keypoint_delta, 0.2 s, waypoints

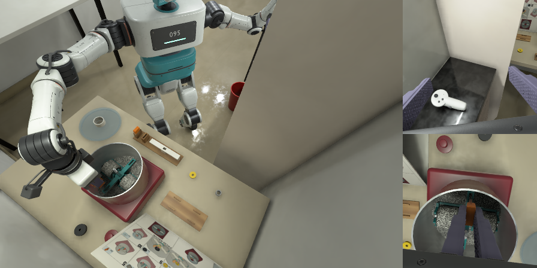R -288 625 164, 0 100 0, -83 0 56, 13. L 389 490 717, -8 52 -85, -100 -6 5, 128. Base. Camera 1627, 7 87 49, 100 -8 0

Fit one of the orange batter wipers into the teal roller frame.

R500527501490501506512501492 B500500500
